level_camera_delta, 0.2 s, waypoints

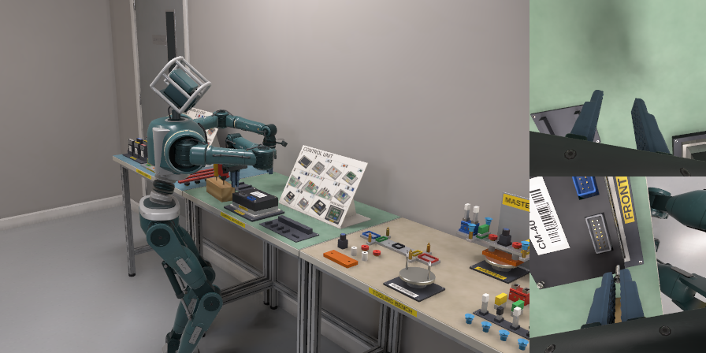R -139 762 2473, 0 100 0, -80 0 -60, 8. L 23 776 2750, 1 100 -1, 22 -1 -98, 35. Base. Camera 880, 0 28 96, 100 0 0

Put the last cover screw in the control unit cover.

R500520500500500500492 L500500500
